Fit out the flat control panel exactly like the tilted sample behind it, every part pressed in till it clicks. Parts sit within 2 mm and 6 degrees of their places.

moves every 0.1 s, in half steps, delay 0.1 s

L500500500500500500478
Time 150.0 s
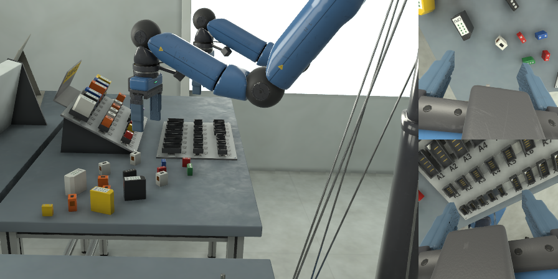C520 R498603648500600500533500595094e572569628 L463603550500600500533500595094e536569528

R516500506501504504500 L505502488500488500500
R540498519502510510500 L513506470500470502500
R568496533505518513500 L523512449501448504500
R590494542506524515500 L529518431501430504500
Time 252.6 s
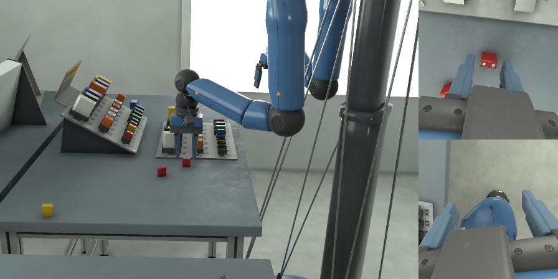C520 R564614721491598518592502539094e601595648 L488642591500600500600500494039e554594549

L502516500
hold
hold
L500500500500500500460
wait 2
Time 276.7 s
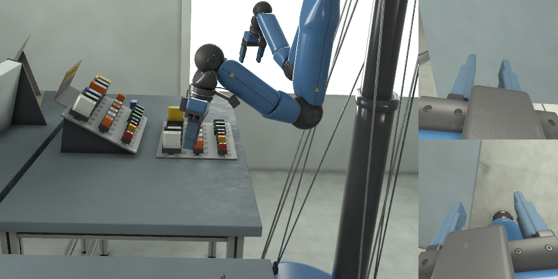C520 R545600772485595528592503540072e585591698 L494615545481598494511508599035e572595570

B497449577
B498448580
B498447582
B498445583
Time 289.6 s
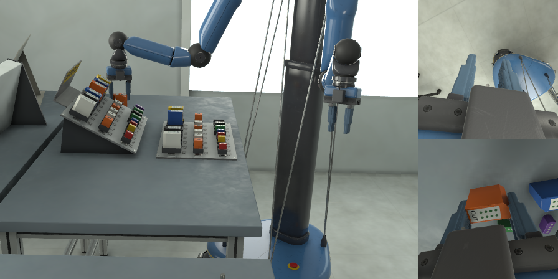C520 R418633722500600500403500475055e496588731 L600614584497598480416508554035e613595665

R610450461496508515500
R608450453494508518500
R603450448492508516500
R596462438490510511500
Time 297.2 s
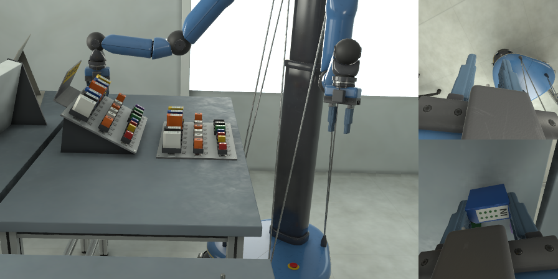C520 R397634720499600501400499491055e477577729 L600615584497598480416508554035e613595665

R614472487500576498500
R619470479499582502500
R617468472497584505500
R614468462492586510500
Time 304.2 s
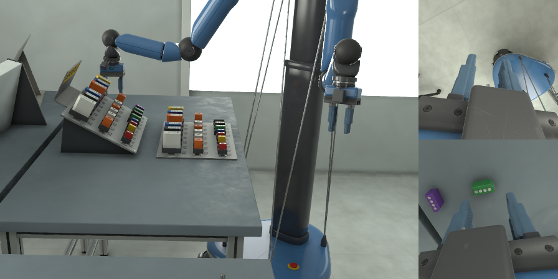C520 R405636741501600500600499502052e484582737 L600614584497598480416508554035e613595665

hold
R500500500
hold
R500502500
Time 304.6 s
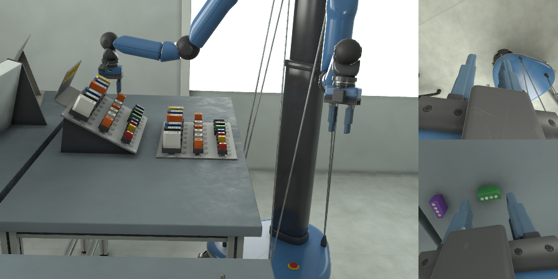C520 R403638743500600500600500502052e483582738 L600615584497598480416508554035e613595665

R502518500
R502532501
R502534501
R502526501500502502460
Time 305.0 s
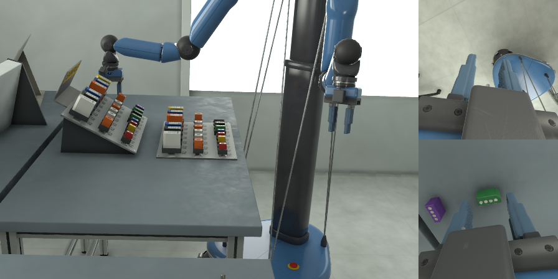C520 R404641743500600500600500502052e483582738 L600615584497598480416508554035e613595665

R502514500500502502460
R500504500500500500460
hold
R500500500500500500460
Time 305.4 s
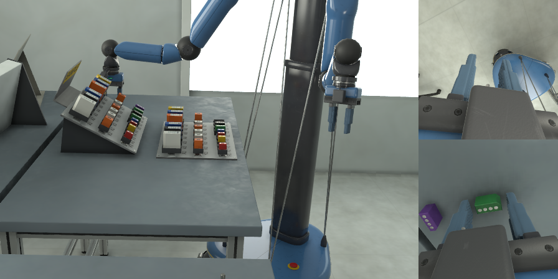C520 R404645743500600500600500502048e483582738 L600615584497598480416508554035e613595665

R500500500500500500464
R503496497500498500500
R511480487500488500500
R524464473500476500500
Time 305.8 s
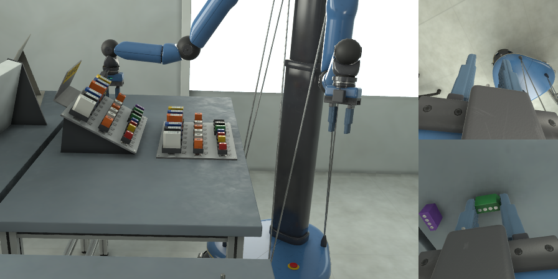C520 R404645743500600500600500502035e484582738 L600615584497598480416508554035e613595665

R547458449500454500500
R571460429500434500500
R584464420500422498500
R588466421500418498500
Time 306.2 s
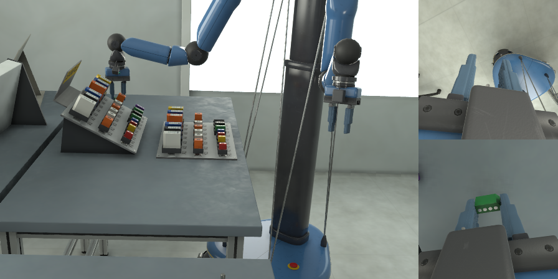C520 R414637732499600500594501535035e494587734 L600614584497598480416508554035e613595665

R590468423500418498500
R593468426500418500500
R596466429499418506500
R599464433499416513500
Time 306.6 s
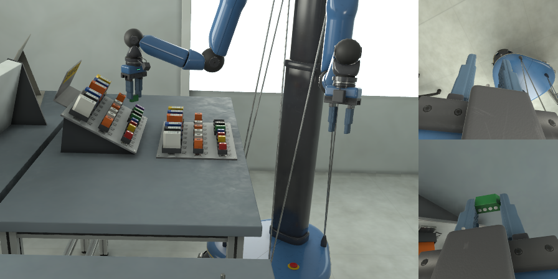C520 R436628714498600500550501587035e514593730 L600615584497598480416508554035e613595665

R602468438499416513500
R605478440500416508500
R608490443501414504500
R610498445502412501500
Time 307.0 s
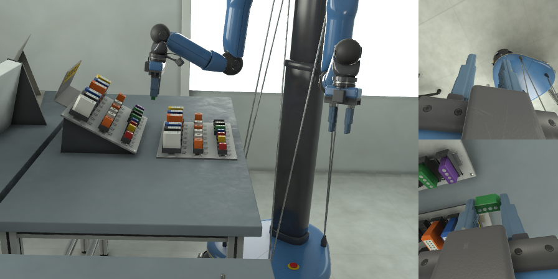C520 R455622702490599497496503600035e528595734 L600615584497598480416508554035e613595665

R611500448504414501500
R612502454504414499500
R615502458503414497500
R616504462503414497500
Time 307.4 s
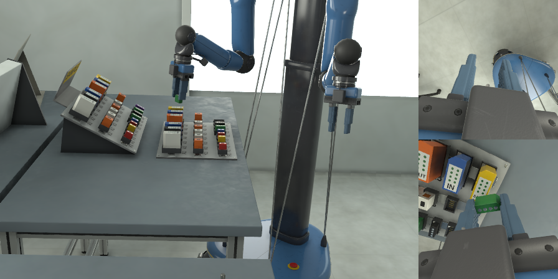C520 R480622691492599494436499577035e540594743 L600615584497598480416508554035e613595665

R615516466507418496500
R610532469511422493500
R593546475511434493500
R572552483507448494500
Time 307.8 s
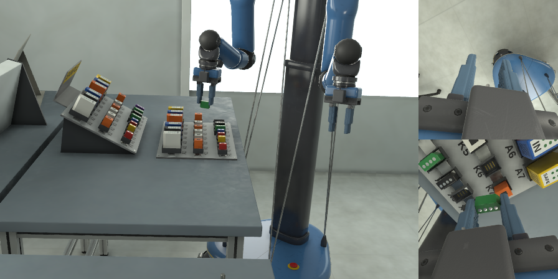C520 R504625683497600497403498526035e539593753 L600614584497598480416508554035e613595665

R545550491503468495500
R524540496501484498500
R510524498
hold
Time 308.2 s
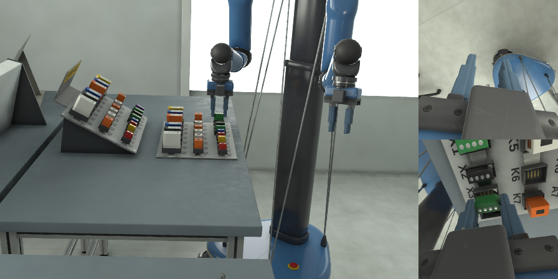C520 R515636681500600501400500499035e536592756 L600615584497598480416508554035e613595665

hold
hold
R501504504
R502508508500498500500
R501510506
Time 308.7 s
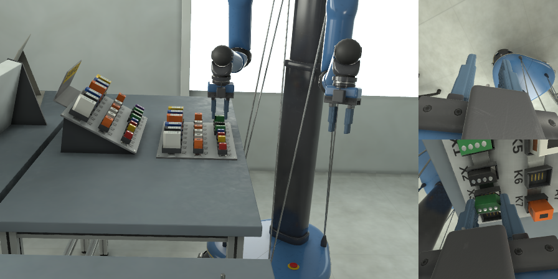C520 R516637681500600500400500499035e536592757 L600615584497598480416508554035e613595665

R500512502
R500514500
R500518502
R500522502
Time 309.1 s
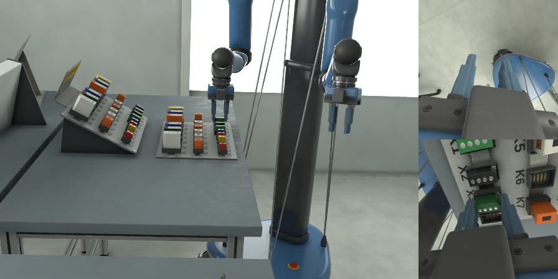C520 R516639681500600500400500498035e537592758 L600614584497598480416508554035e613595665

R500524502
R500518502
R500518502
hold
